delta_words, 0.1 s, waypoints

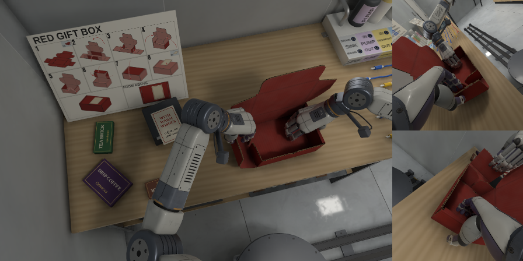R 358 901 349, 7 100 3, -96 8 -28, 66, tips 15 6 125, 21 88 125, 4 87 125, -12 88 122, -27 90 109. L 125 798 293, 3 100 1, -96 3 -27, 17, tips 15 -28 125, 22 -60 126, 3 -60 125, -13 -61 123, -28 -62 111. Base. Camera 921, 0 93 37, 100 0 0

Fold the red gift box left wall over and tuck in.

R right 2 down 11 tipright 2 open 6t499500500i500502500m497508502r500500500l500500500 L left 13 down 6 near 1 tipaway 1 tipright 4 open 26t500510500i500488500m500490500r500488499l500488499 B500500500
